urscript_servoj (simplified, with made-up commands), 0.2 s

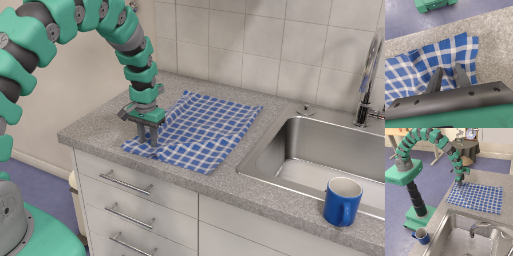R joints -12 18 9 21 -15 14 10, 617 38 14, 2 0 -100, 0 100 0, 33. Torso joints 437. Camera -257 -625 713, 74 43 -51, 49 -87 -1
servoj([-0.2098, 0.3086, 0.1514, 0.3667, -0.2669, 0.2417, 0.1659])
rq_move(179)
set_torso([0.437])

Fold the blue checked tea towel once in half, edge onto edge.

servoj([-0.1978, 0.3097, 0.1558, 0.3668, -0.2750, 0.2406, 0.1524])
rq_move(144)
